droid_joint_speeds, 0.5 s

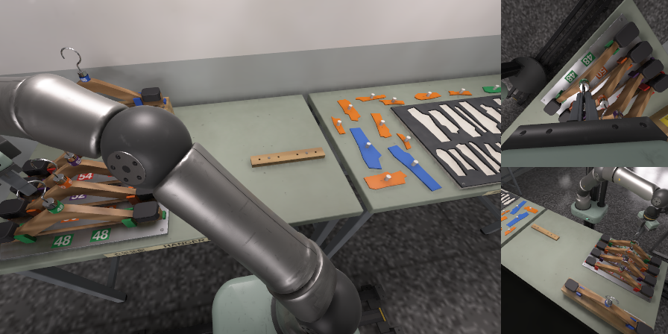R joints -50 43 27 53 -18 88 -69, 337 567 227, 0 0 -100, 64 77 0, 4. Torso joints 422. Base. Camera 7 138 626, 61 -10 -79, -16 -99 0

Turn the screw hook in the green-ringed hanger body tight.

[-0.18, -0.04, -0.41, 0.00, 0.28, -0.03, 2.10, 1.00, 0.000, 0.000, 0.000, 0.000]
